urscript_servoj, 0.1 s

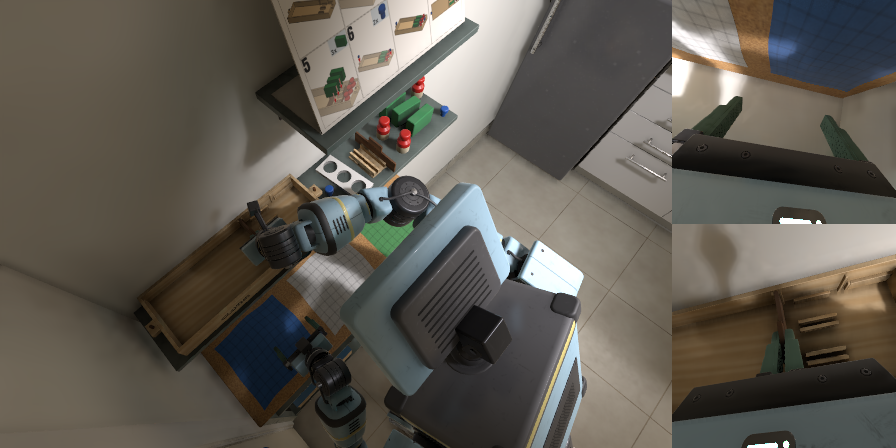R joints 138 0 -83 64 -116 94 73, 659 12 1126, 63 -14 -77, -22 -98 0, 5. L joints 39 16 -27 135 0 -83 23, 501 140 856, 80 -17 -57, 20 98 -1, 110. Torso joints 369. Base. Camera 253 212 1978, 27 -35 -90, -84 -54 -4
servoj([2.4070, -0.0067, -1.4518, 1.1149, -2.0173, 1.6415, 1.2754]) # right
rq_move(243) # right
servoj([0.6790, 0.2826, -0.4630, 2.3560, 0.0042, -1.4493, 0.4011]) # left
rq_move(0) # left
set_torso([0.369])
set_base([0.000, 0.000, 0.0000])

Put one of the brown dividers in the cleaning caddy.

rq_move(194) # right
